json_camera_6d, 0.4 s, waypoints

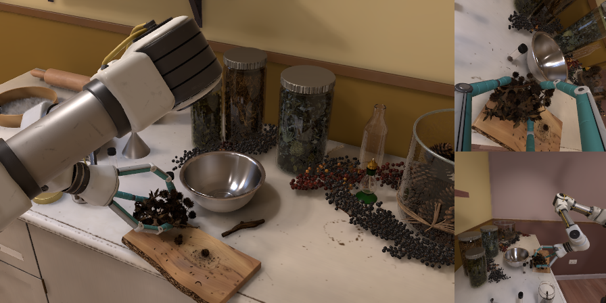R -133 106 1049, 65 27 71, 74 -2 -67, 74, tips 0 -50 199, 24 14 199, -45 26 199. Camera 1622, 0 -85 -53
{"arm": {"position": [-0.133, 0.106, 1.049], "rotation": [0.169, -0.961, 0.217, 0.745, -0.020, -0.667], "gripper": 0.074, "thumb": [0.000, -0.050, 0.199], "index": [0.024, 0.014, 0.199], "middle": [-0.045, 0.026, 0.199]}}

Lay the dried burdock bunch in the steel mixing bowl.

{"arm": {"position": [-0.155, 0.073, 1.013], "rotation": [0.169, -0.961, 0.217, 0.744, -0.020, -0.668], "gripper": 0.072, "thumb": [0.000, -0.049, 0.199], "index": [0.024, 0.014, 0.199], "middle": [-0.043, 0.025, 0.199]}}
